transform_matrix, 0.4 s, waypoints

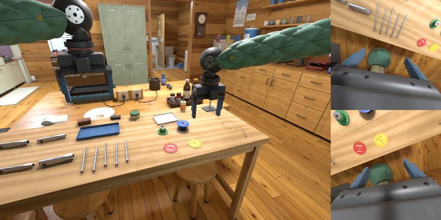R 588 -410 194, -1 -1 -100, -23 -97 1, 94. L 642 -3 315, 0 0 -100, 0 -100 0, 110. Camera 144 -39 478, 83 -35 -44, -39 -92 0
right matrix: 0.974 -0.228 -0.010 0.588 -0.228 -0.974 -0.006 -0.410 -0.008 0.008 -1.000 0.194; gripper: 0.094
left matrix: 1.000 0.001 -0.003 0.642 0.001 -1.000 0.003 -0.003 -0.003 -0.003 -1.000 0.315; gripper: 0.110

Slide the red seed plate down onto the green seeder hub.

right matrix: 0.874 -0.485 0.004 0.650 -0.485 -0.874 -0.001 -0.303 0.004 -0.001 -1.000 0.087
left matrix: 1.000 0.001 -0.001 0.642 0.001 -1.000 0.001 -0.002 -0.001 -0.001 -1.000 0.315
